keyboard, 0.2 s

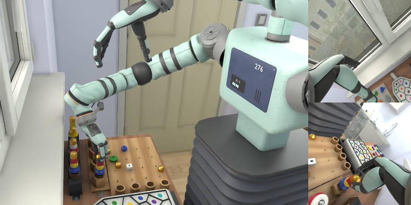R -134 581 739, 0 100 1, 64 0 -77, 15, tips 12 24 104, 20 53 105, 5 52 105. L -45 175 527, 0 100 0, 93 0 37, 81, tips 13 10 103, 18 -89 104, 3 -90 105. Base. Camera 705, 3 45 89, 100 -8 0

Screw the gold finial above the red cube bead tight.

R> f1 w1 e21 x15 thumb 0 -1 1 index 1 1 1 middle 0 0 1
